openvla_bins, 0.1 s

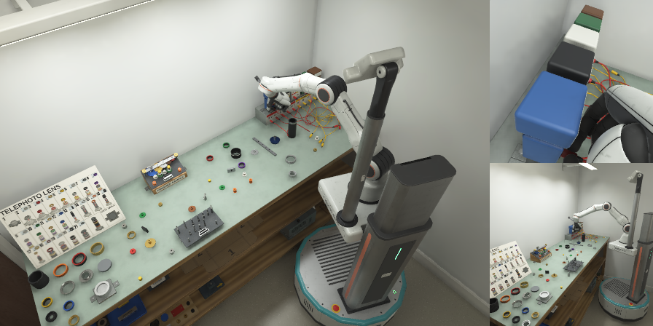R 171 -316 1932, -20 54 82, 86 -31 41, 0, tips 23 53 154, 26 80 157, 9 64 89, -14 61 79, -32 60 72. Base. Camera 2110, -7 -69 -72

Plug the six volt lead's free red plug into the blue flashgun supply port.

130 126 122 128 128 128 1 128 127 128 128 128 128 128 128 128 128 128 128 128 128 128 128 128 128
